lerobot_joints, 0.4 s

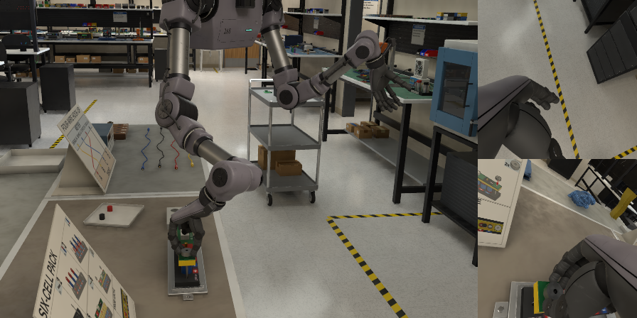R joints 12 25 60 11 -109 156, 307 -542 107, 0 0 -100, -98 -19 0, 22, tips 16 28 124, 22 64 125, 5 64 125, -12 43 56, -28 40 51. L joints 17 0 114 -20 -106 141, 526 349 389, 81 -4 -58, 45 -61 66, 96, tips 15 12 123, 26 -105 124, 5 -106 125, -16 -106 122, -40 -102 103. Torso joints 766. Base. Camera 1031 -1407 672, -53 80 -29, 83 56 2
{"right_j1.pos": 12.1, "right_j2.pos": 25.4, "right_j3.pos": 60.5, "right_j4.pos": 10.7, "right_j5.pos": -109.3, "right_j6.pos": 155.7, "right_grip.pos": 22, "right_thumb_x.pos": 15.7, "right_thumb_y.pos": 27.8, "right_thumb_z.pos": 124.1, "right_index_x.pos": 22.0, "right_index_y.pos": 64.4, "right_index_z.pos": 125.4, "right_middle_x.pos": 5.0, "right_middle_y.pos": 64.5, "right_middle_z.pos": 125.1, "right_ring_x.pos": -11.8, "right_ring_y.pos": 42.7, "right_ring_z.pos": 55.8, "right_little_x.pos": -27.7, "right_little_y.pos": 39.9, "right_little_z.pos": 50.6, "left_j1.pos": 17.2, "left_j2.pos": -0.1, "left_j3.pos": 113.8, "left_j4.pos": -20.4, "left_j5.pos": -106.2, "left_j6.pos": 141.4, "left_grip.pos": 100, "left_thumb_x.pos": 15.0, "left_thumb_y.pos": 12.0, "left_thumb_z.pos": 123.1, "left_index_x.pos": 25.9, "left_index_y.pos": -105.4, "left_index_z.pos": 124.4, "left_middle_x.pos": 5.0, "left_middle_y.pos": -106.2, "left_middle_z.pos": 125.3, "left_ring_x.pos": -16.1, "left_ring_y.pos": -106.4, "left_ring_z.pos": 121.7, "left_little_x.pos": -39.7, "left_little_y.pos": -102.1, "left_little_z.pos": 103.2, "t1.pos": 765.8, "forward.pos": 0.0, "left.pos": 0.0, "turn_left.pos": 0.0}

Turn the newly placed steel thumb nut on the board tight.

{"right_j1.pos": 2.8, "right_j2.pos": 23.2, "right_j3.pos": 73.0, "right_j4.pos": -3.6, "right_j5.pos": -102.7, "right_j6.pos": 132.2, "right_grip.pos": 28, "right_thumb_x.pos": 15.8, "right_thumb_y.pos": 24.1, "right_thumb_z.pos": 123.8, "right_index_x.pos": 22.6, "right_index_y.pos": 68.7, "right_index_z.pos": 125.5, "right_middle_x.pos": 5.0, "right_middle_y.pos": 69.6, "right_middle_z.pos": 125.2, "right_ring_x.pos": -11.6, "right_ring_y.pos": 42.7, "right_ring_z.pos": 55.7, "right_little_x.pos": -27.3, "right_little_y.pos": 39.2, "right_little_z.pos": 51.1, "left_j1.pos": 17.1, "left_j2.pos": -0.2, "left_j3.pos": 113.8, "left_j4.pos": -20.5, "left_j5.pos": -106.2, "left_j6.pos": 141.4, "left_grip.pos": 100, "left_thumb_x.pos": 15.0, "left_thumb_y.pos": 11.9, "left_thumb_z.pos": 123.1, "left_index_x.pos": 25.9, "left_index_y.pos": -105.4, "left_index_z.pos": 124.4, "left_middle_x.pos": 5.0, "left_middle_y.pos": -106.2, "left_middle_z.pos": 125.3, "left_ring_x.pos": -16.1, "left_ring_y.pos": -106.4, "left_ring_z.pos": 121.6, "left_little_x.pos": -39.7, "left_little_y.pos": -102.0, "left_little_z.pos": 103.2, "t1.pos": 765.8, "forward.pos": -0.1, "left.pos": 0.1, "turn_left.pos": 0.0}
